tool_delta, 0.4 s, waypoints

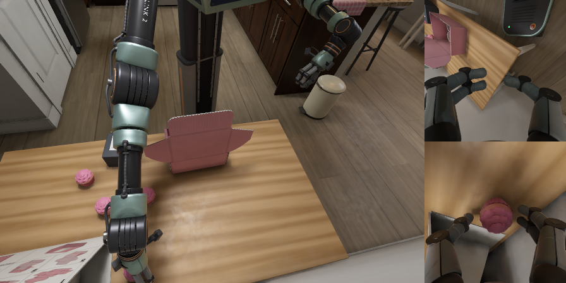R -175 690 52, -14 97 -19, 71 -4 -71, 77, tips 0 -48 146, 12 47 146, -12 47 146. L 392 530 675, -48 82 -32, 68 58 46, 26, tips 0 22 129, 12 -21 130, -12 -21 130. Base. Camera 1506, 5 81 59, 100 -6 0

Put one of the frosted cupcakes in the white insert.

R500500500500500500477t500512500i500488500m500488500 L500500500500500500501t500501500i500500500m500500500 B500500500
